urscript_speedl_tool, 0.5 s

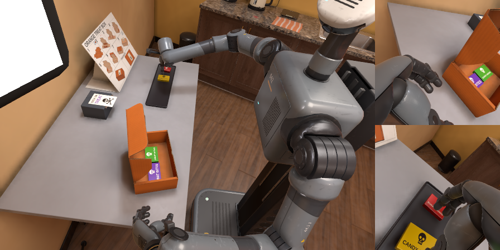R -56 727 1135, 0 100 -1, 6 1 100, 69, tips 17 4 123, 27 89 125, 6 90 125, -16 90 121. L -8 677 248, 38 59 71, 92 -29 -25, 60, tips 17 -8 124, 27 -85 125, 6 -85 124, -16 -85 121. Base. Camera 804, 9 73 68, 99 -12 0

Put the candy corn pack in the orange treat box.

speedl(in_tool([-0.004, -0.004, 0.034, 0.00, 0.00, 0.00]), a=5) # right
rq_move(71) # right
set_thumb([0.000, 0.000, 0.000]) # right
set_index([0.000, 0.002, 0.000]) # right
set_middle([0.000, 0.000, 0.000]) # right
set_ring([0.000, 0.000, 0.000]) # right
speedl(in_tool([0.000, 0.000, 0.000, 0.00, 0.00, 0.00]), a=5) # left
rq_move(96) # left
set_thumb([0.000, 0.000, 0.000]) # left
set_index([0.000, 0.000, 0.000]) # left
set_middle([0.000, 0.000, 0.000]) # left
set_ring([0.000, 0.000, 0.000]) # left
set_base([0.000, 0.000, 0.000])
